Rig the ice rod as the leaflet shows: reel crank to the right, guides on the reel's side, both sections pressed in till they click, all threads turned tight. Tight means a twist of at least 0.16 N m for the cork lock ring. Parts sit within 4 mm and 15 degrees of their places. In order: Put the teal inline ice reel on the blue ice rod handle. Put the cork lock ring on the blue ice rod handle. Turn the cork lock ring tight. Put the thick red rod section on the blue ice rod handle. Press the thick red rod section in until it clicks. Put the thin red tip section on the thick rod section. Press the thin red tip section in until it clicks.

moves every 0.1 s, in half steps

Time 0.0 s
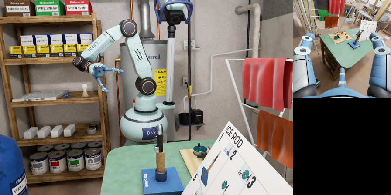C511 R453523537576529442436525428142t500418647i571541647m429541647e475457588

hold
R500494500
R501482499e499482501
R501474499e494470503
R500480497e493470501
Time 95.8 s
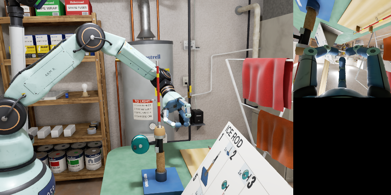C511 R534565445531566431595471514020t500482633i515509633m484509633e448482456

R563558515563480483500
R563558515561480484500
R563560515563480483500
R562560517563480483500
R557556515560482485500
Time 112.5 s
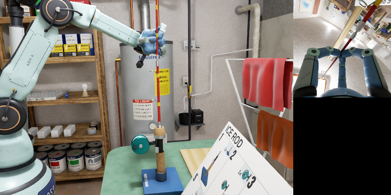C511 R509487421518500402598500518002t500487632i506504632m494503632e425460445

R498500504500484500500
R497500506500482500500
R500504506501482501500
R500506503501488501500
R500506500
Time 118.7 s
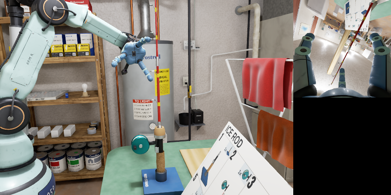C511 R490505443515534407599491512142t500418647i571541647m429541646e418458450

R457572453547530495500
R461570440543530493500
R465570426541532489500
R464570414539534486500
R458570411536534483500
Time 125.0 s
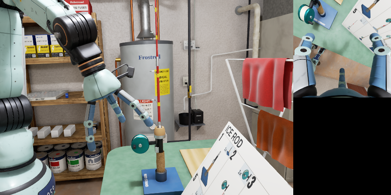C511 R480541381535594503507500400142t500418647i571541647m429541646e394448426

R496494496
hold
hold
R500510524497502494500
R499520552492506488500
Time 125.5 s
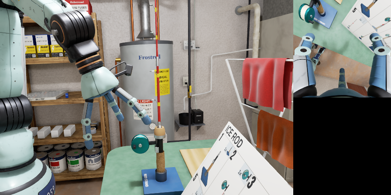C511 R480542382536593502506500400142t500418647i571541647m429541646e393448427

R500528576487508482500
R499534588484508480500
R498532583484508480500
R500528571488506481500
R502522555492504486500
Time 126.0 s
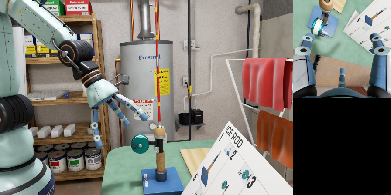C511 R480550403551585486497485401142t500418647i571541647m429541646e380448431

R503516541495504491500
R505514526497504494500
R506518519497502494500
R511524512
R514530509
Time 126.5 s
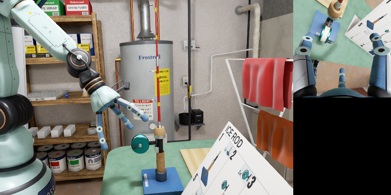C511 R481554409556581482494482402142t500418647i571541647m429541646e382448429

R517534503
R518532502
R514524501
R510516499
R504510499
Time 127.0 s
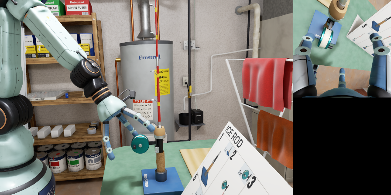C511 R486562410555581482494482402142t500418647i571541647m429541646e392448428

R501506499
R501502499
hold
hold
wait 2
R500500494
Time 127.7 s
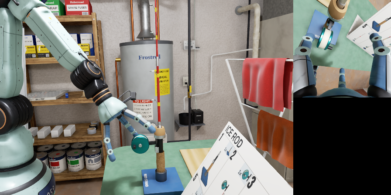C511 R486563410556581482494482402142t500418647i571541647m429541646e393448428

R500500489
R502500487
R502500487
R500500492
R500500494
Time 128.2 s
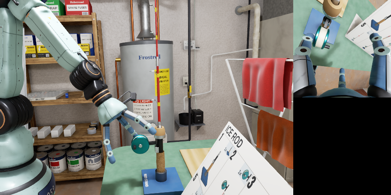C511 R487563407556581482494482402142t500418647i571541647m429541646e394448427

hold
hold
hold
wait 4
R498498507
R498496513
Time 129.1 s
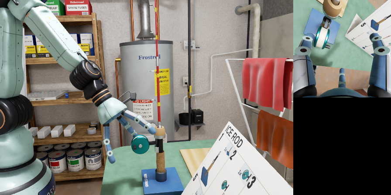C511 R487562407556581481494482402142t500418647i571541647m429541646e394448427

R497488514
R494480511
R490470507
R486462502
R486460497501500501500
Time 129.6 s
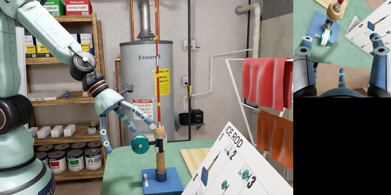C511 R484555409556581482494482402142t500418647i571541647m429541646e385448428

R486460488501500504500
R488466478503498506500
R489468467505496509500
R488462446507496513500
R486454432508494517500
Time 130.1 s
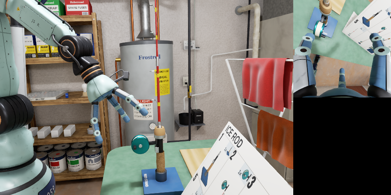C511 R480544400549586487498486401142t500418647i571541647m429541646e378448431

R487456436509494516500
R489464444507496513500
R494480467502498509500
hold
hold
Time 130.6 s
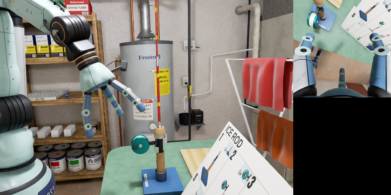C511 R478538390542590492502491400142t500418647i571541647m429541646e381448433

R499500501500500500500
R500500500
hold
hold
hold
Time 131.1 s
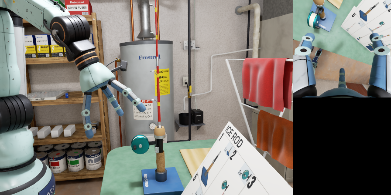C511 R478538390542590492502491400142t500418647i571541647m429541646e381448433

hold
hold
hold
hold
hold
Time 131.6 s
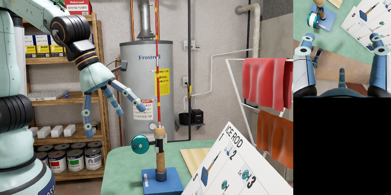C511 R478538390542590492502491400142t500418647i571541647m429541646e381448433

done
